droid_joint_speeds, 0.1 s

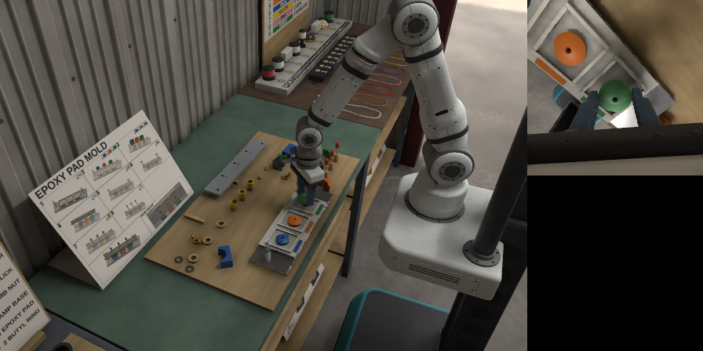R joints -18 18 135 0 28 -31, 405 114 66, 0 0 -100, 75 -66 0, 43. Torso joints 512. Base. Camera 96 1122 986, 31 -71 -63, -92 -40 0

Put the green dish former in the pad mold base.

[0.01, 0.01, 0.00, -0.01, -0.01, -0.09, 0.66, 0.000, 0.000, 0.000, 0.00]
